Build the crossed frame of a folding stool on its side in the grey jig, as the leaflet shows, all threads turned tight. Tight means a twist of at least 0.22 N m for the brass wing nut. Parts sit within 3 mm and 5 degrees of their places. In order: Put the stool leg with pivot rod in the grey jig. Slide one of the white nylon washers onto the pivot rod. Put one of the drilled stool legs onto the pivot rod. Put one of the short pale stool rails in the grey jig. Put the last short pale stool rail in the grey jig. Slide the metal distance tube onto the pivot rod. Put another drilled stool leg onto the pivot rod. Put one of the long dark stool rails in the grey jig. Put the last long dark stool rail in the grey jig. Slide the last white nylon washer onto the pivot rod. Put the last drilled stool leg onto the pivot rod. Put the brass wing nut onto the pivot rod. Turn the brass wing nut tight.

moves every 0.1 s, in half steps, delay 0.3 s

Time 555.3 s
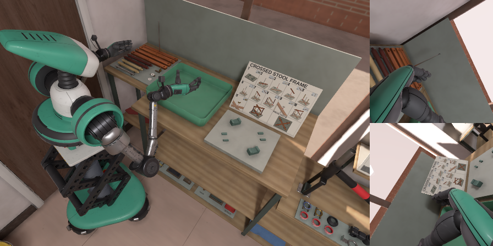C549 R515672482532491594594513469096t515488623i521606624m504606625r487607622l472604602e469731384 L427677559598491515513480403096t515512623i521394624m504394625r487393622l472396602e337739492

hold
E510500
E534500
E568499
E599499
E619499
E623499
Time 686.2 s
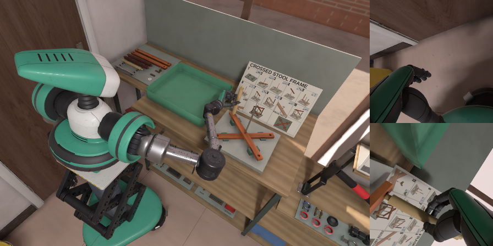C549 R582704473598513518482502598015t515531624i524561625m506562625r490543556l478541551e535681358 L338877434544588482589455495096t515512623i521394624m504394625r487393622l472396602e351741427

R500496500
R500490500
R499490502503500499500
R495494504
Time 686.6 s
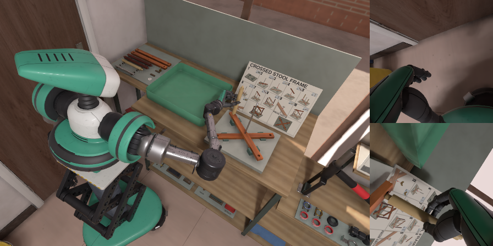C549 R582704473598513518482502598015t515531624i524561625m506562625r490543556l478541551e535681358 L338877434543588482589455495096t515512623i521394624m504394625r487393622l472396602e351741427

hold
hold
hold
Rt505534485i496481492
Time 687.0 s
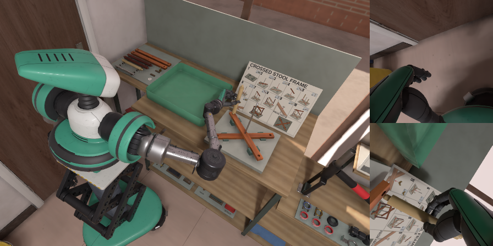C549 R582702474598513518482501598015t515531624i524561625m506562625r490543556l478541551e535681358 L338877434543588482589455495096t515512623i521394624m504394625r487393622l472396602e351741427

hold
R499500502
hold
hold
hold
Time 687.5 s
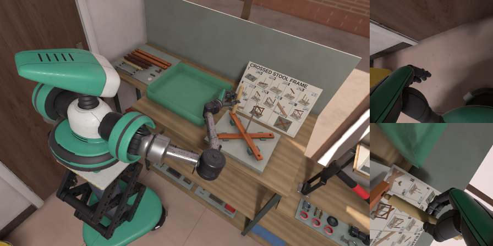C549 R582702474598513518482501598015t515531624i523561625m506562625r490543556l478541551e535681358 L338877434543588482589455495096t515512623i521394624m504394625r487393622l472396602e351741427

R500500500498498499500
R499500502496498499500
hold
hold
hold
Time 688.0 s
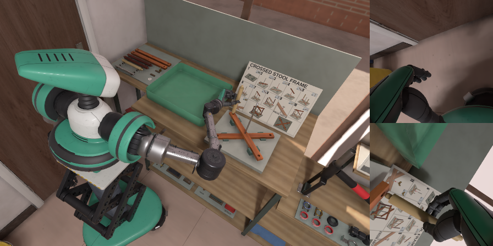C549 R582702474598513518482501598015t515531624i523561625m506561625r490543556l478541551e535681358 L338877434543588482589455495096t515512623i521394624m504394625r487393622l472396602e351741427

hold
R498502499
hold
R501504498
R501504498
R500504500
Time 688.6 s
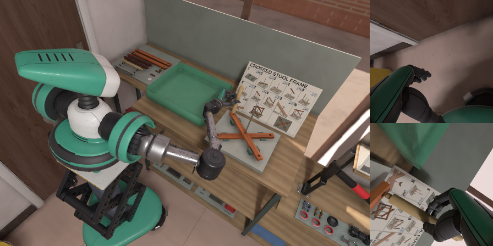C549 R582703474597513518481503598015t515531624i523561625m506561625r490543556l478541551e535681358 L338877434543588482589455495096t515512623i521394624m504394625r487393622l472396602e351741427

R499504502
R500506500
R500506500
R500506500
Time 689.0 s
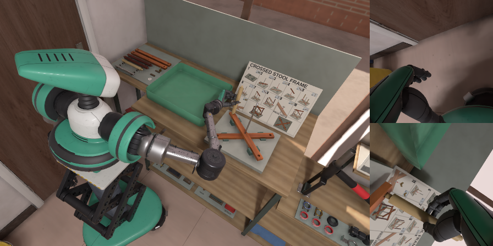C549 R582704474597513518481503598015t515531624i523561625m506561625r490543556l478541551e535681358 L338877434543588482589455495096t515512623i521394624m504394625r487393622l472396602e351741427

R500506500
R500506500
R500508500
R500508500
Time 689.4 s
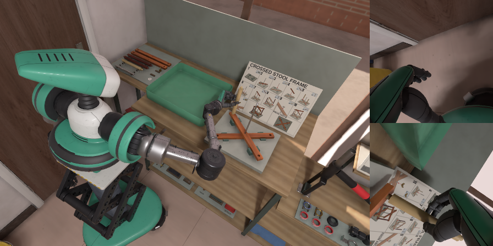C549 R582705474597513518481502598015t515531624i523561625m506561625r490543556l478541551e535682359 L338877434543588482589455495096t515512623i521394624m504394625r487393622l472396602e351741427

R500506500
hold
hold
Rt502526490i498485494m500487494
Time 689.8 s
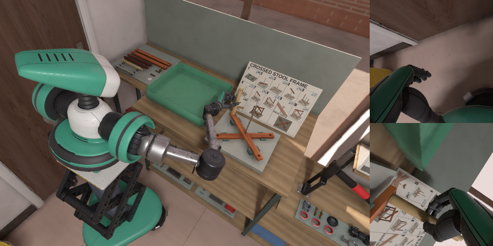C549 R582707474597513518481503598015t515531624i523561625m506561625r490543556l478541551e535683359 L338877434543588482589455495096t515512623i521394624m504394625r487393622l472396602e351741427

Rt501509497i499495498m500496498
Rt500499500i500501500m500501500
Rt500499500i500501500
Rt500499500i500502500m500502500
R500500500t500499500i500502500m500502500
Rt500495500i500506500m500506500r500499501l500499501
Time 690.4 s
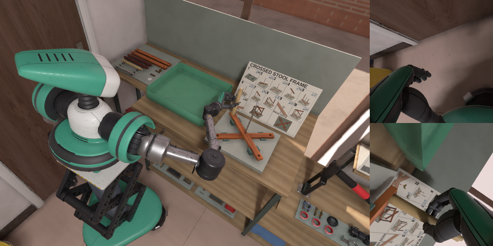C549 R582707474597513518481502598018t515530624i523562625m506562625r490543556l478541551e535683359 L338877434543588482589455495096t515512623i521394624m504394625r487393622l472396602e351741427

Rt500491500i501508500m500509500r500499502
Rt500493500m500507500r500498506l500499504
Rt500497500r500499504l501499504
Rr500499507l501499506
Rr500499505
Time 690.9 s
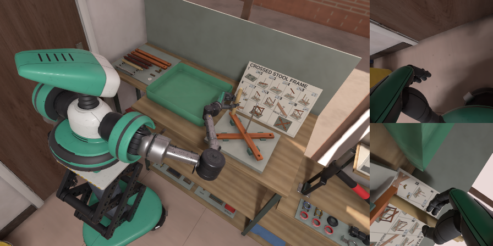C549 R582707474597513518481502598029t515524624i523569625m506569625r490542557l478541551e535683359 L338877434543588482589455495096t515512623i521394624m504394625r487393622l472396602e351741427

R496500499l500500503
R479500496l500500502
R458498491r500500501
R442494490l501500501
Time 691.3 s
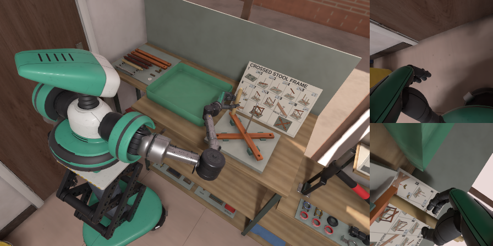C549 R582707474597513518481502598036t515521624i524572625m506572625r490541564l478539557e535683359 L338877434543588482589455495096t515512623i521394624m504394625r487393622l472396602e351741427

R435490493501500503500
R440484511508500513500
R449478534516500527500
R465478553523498537500
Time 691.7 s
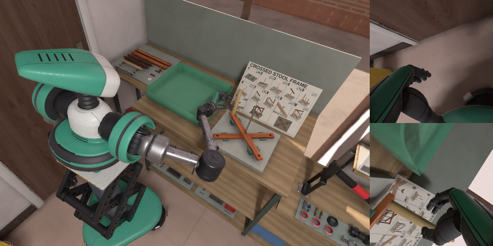C549 R572707472597513519481502598036t515521624i524572625m506572625r490540566l479539559e535682357 L338877434543588482589455495096t515512623i521394624m504394625r487393622l472396602e351741427

R480480563529496543500
R486482568531496547500
R488482569530496549500e504514545
R489482567531496547500
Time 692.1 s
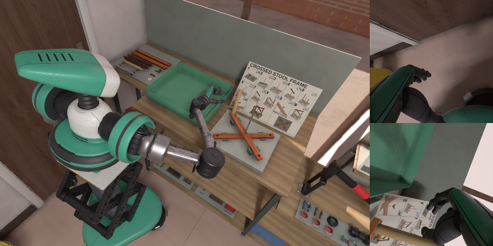C549 R562703480593531522482485597036t515521624i524572625m506572625r490540566l479539559e536684362 L338877434543588482589455495096t515512623i521394624m504394625r487393622l472396602e351741427

R489484567531496547500
R489486567531496547500
R490484566531496544500
R491486561529496543500
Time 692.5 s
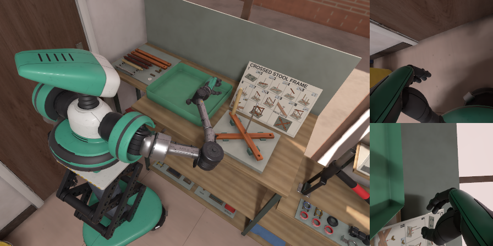C549 R559701495576555534489459591036t515521624i524572625m506572625r490540566l479539559e536688372 L338877434543588482589455495096t515512623i521394624m504394625r487393622l472396602e351741426

R491488557527496539500
R492490548523498534500
R492492541520498528500
R493494532515498522500
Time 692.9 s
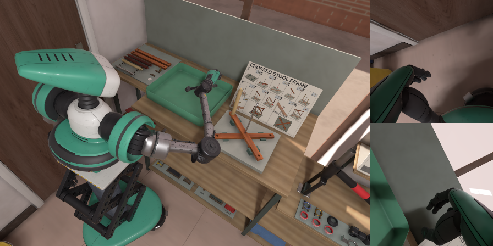C549 R557699508557567547503441581036t515521624i524572625m506572625r490540566l479539559e535693382 L338877434543588482589455495096t515512623i521394624m504394625r487393622l472396602e351741426

R497496522511498517500
R500496512506500509500
R499498504503500502500
hold
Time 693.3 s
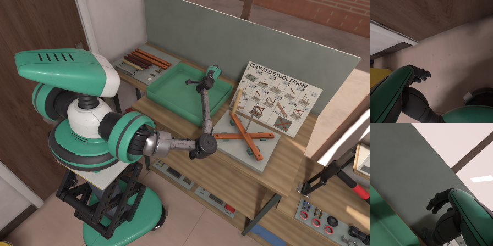C549 R555697518540571558517432572036t515521624i524572625m506572625r490540566l479539559e532697389 L338877434543588482589455495096t515512623i521394624m504394625r487393622l472396602e351741426

hold
B500500501
B503504508
B508510521
B513517536
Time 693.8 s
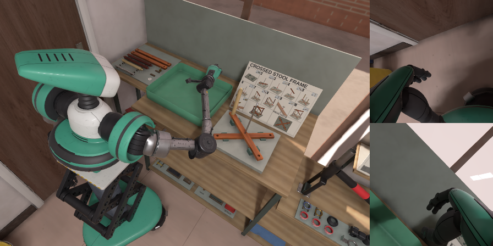C549 R554697519538571560518431570036t515521624i524572625m506572625r490540566l479539559e532697391 L338877434543588482589455495096t515512623i521394624m504394625r487393622l472396602e351741426

B517523549
B521529560
B524532568
B525534573
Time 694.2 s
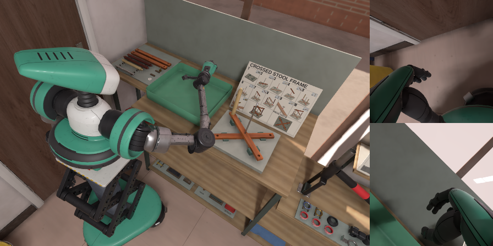C549 R545697532534571562514431571036t515521624i524572625m506572625r490540566l479539559e530697402 L334877434544588485589455500096t515512623i521394624m504394625r487393622l472396602e348741427

B525535573
B524534570
B522530564
B518525554
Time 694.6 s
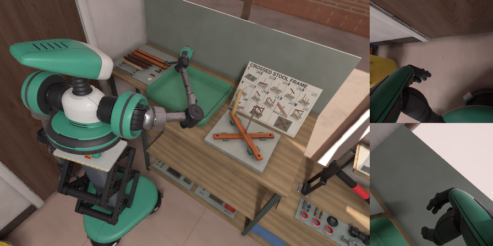C549 R508697571521571567500431573036t515521624i524572625m506572625r490540566l479539559e518697440 L320877433547588494588455518096t515512623i521394624m504394625r487393622l472396602e335741429

B514519541
B510513527
B505506512
hold
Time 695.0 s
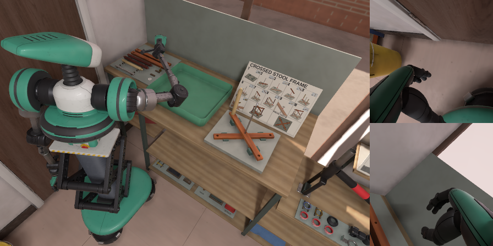C549 R465697600509571570486431571036t515521624i524572625m506572625r490540566l479539559e500697474 L307878430547588502583455534096t515512623i521394624m504394625r487393622l472396602e322741428

hold
hold
hold
hold
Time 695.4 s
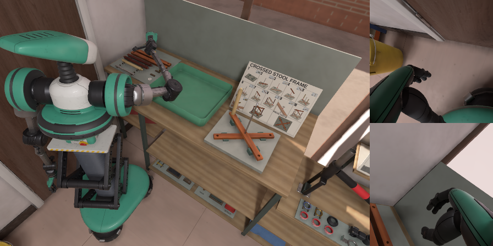C549 R453697606505571570483431571036t515521624i524572625m506572625r490540566l479539559e495697482 L304878429547588505581455538096t515512623i521394624m504394625r487393622l472396602e319741428

R485508497494508506500t500505500i500495500m501495500
R469516494487516509500t501509499i500496499m500496499r500500499l500500499
R453524493482522512500t500502500i500498500m500498500r500500501l500499500
R444528494477528517500t500504499i500498499m500498499r500499500
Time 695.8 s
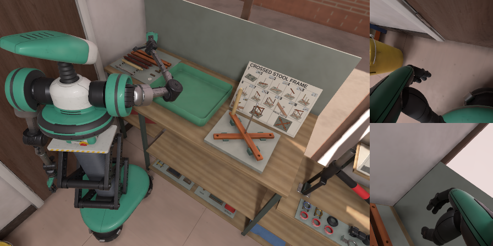C549 R454697606505571570483431570036t515521624i524572625m506572625r490540566l479539559e495697482 L304877429547588505581455538096t515512623i521394624m504394625r487393622l472396602e319741428

R434534492474532519500t501513497i499493499m500493498r500500498l500500499
R429538491470536521500t500501500i500499500m500499500r500500499l500501500
R425540488469540523500t501508498i500496499m500496499r500501498l500501499
R425540488468540524500t499492502i501503501m500503502r500500501l500500501e410496549
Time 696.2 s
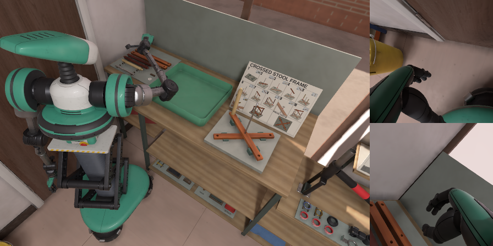C549 R446702604508580560501440580027t515526624i524569625m506569625r490540566l479539559e487701487 L304877429547588505581455538096t515512623i521394624m504394625r487393622l472396602e319741428

R429540491468538522500m500502501
R436538491472534520500r500500502
R447546490478526514500
R462550493483520511500
